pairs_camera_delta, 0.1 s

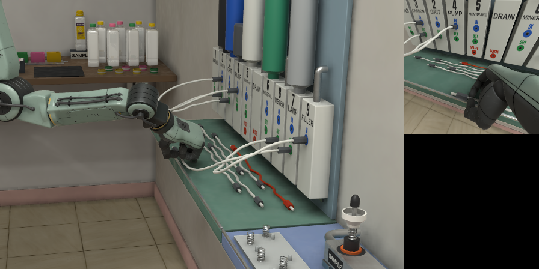R -56 63 1804, -14 70 70, 97 -4 23, 0, tips 22 40 129, 26 60 130, 8 53 79, -13 50 70. Camera 552, 2 -96 -26

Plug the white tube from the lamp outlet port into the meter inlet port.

position x=+2 y=-4 z=+0 rotation rx=-0.1 ry=+0.0 rz=+0.0 thumb thumb_x=+0 thumb_y=+4 thumb_z=-1 index index_x=+0 index_y=-5 index_z=-3 middle middle_x=+0 middle_y=+0 middle_z=+0 ring ring_x=+0 ring_y=+0 ring_z=+0
